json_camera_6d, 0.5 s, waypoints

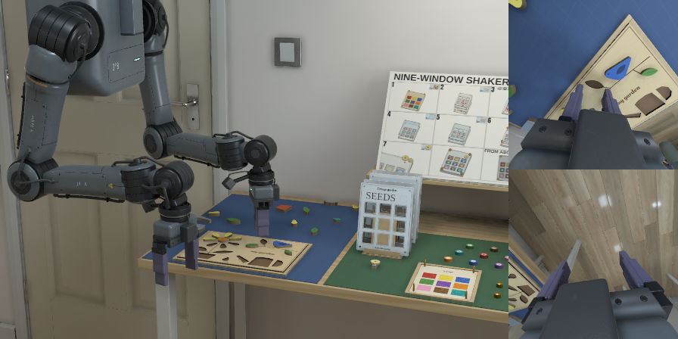R -169 222 1696, 1 96 26, -55 22 -81, 94. L 19 153 2020, 1 97 26, 15 25 -96, 38. Base. Camera 720, 0 -97 -26
{"right": {"position": [-0.169, 0.222, 1.696], "rotation": [0.837, 0.140, -0.529, -0.547, 0.224, -0.807], "gripper": 0.094}, "left": {"position": [0.019, 0.153, 2.020], "rotation": [0.988, -0.053, 0.143, 0.152, 0.254, -0.955], "gripper": 0.038}, "base": [0.000, 0.000, 0.000]}

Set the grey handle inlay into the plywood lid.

{"right": {"position": [-0.168, 0.222, 1.696], "rotation": [0.837, 0.140, -0.529, -0.547, 0.223, -0.807], "gripper": 0.094}, "left": {"position": [0.123, 0.106, 2.182], "rotation": [0.893, -0.179, 0.413, 0.446, 0.230, -0.865], "gripper": 0.054}, "base": [0.000, 0.000, 0.000]}
